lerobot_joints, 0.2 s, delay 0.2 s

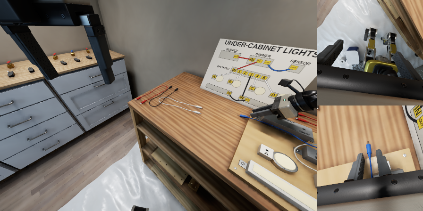R joints 85 70 -93 78 -62 58 -54, 531 -377 51, 36 46 -81, 79 -61 0, 26. L joints -13 136 53 116 -36 94 -124, 285 188 314, 0 0 -100, 0 -100 0, 110. Torso joints 397. Base. Head 8 41. Camera 123 12 398, 75 11 -66, 15 -99 0
{"right_j1.pos": 84.8, "right_j2.pos": 69.8, "right_j3.pos": -92.6, "right_j4.pos": 78.0, "right_j5.pos": -61.6, "right_j6.pos": 58.3, "right_j7.pos": -54.1, "right_grip.pos": 24, "left_j1.pos": -13.1, "left_j2.pos": 136.1, "left_j3.pos": 53.5, "left_j4.pos": 115.6, "left_j5.pos": -35.9, "left_j6.pos": 93.6, "left_j7.pos": -124.4, "left_grip.pos": 100, "t1.pos": 397.3, "forward.pos": 0.0, "left.pos": 0.0, "turn_left.pos": 0.0, "pan.pos": 8.5, "tilt.pos": 41.1}

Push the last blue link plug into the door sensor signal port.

{"right_j1.pos": 82.9, "right_j2.pos": 67.9, "right_j3.pos": -93.3, "right_j4.pos": 78.5, "right_j5.pos": -62.7, "right_j6.pos": 54.2, "right_j7.pos": -51.3, "right_grip.pos": 24, "left_j1.pos": -13.1, "left_j2.pos": 136.1, "left_j3.pos": 53.5, "left_j4.pos": 115.6, "left_j5.pos": -35.9, "left_j6.pos": 93.6, "left_j7.pos": -124.4, "left_grip.pos": 100, "t1.pos": 397.3, "forward.pos": 0.0, "left.pos": 0.0, "turn_left.pos": 0.0, "pan.pos": 8.5, "tilt.pos": 41.1}
